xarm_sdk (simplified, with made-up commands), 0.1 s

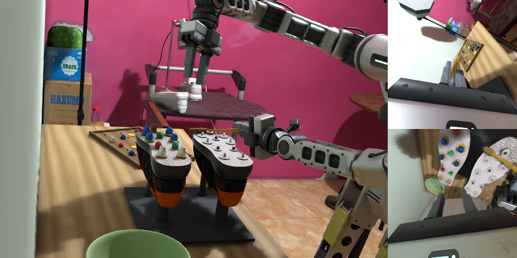R 605 -31 1135, 18 43 -88, -79 -47 -39, 40. L 445 -101 989, 33 -94 -8, -20 2 -98, 8. Base. Camera 920 1096 1350, -27 -92 -28, -96 24 12
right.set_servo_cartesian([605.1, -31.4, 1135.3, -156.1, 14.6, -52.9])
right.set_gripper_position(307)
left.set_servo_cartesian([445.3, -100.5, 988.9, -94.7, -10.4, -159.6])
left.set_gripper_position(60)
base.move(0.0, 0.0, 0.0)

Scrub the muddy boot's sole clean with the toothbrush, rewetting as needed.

right.set_servo_cartesian([604.4, -30.9, 1135.7, -156.1, 14.6, -52.9])
left.set_servo_cartesian([409.2, -96.2, 989.0, -95.4, -11.0, -159.5])
left.set_gripper_position(0)
base.move(0.1, 0.0, 0.0)
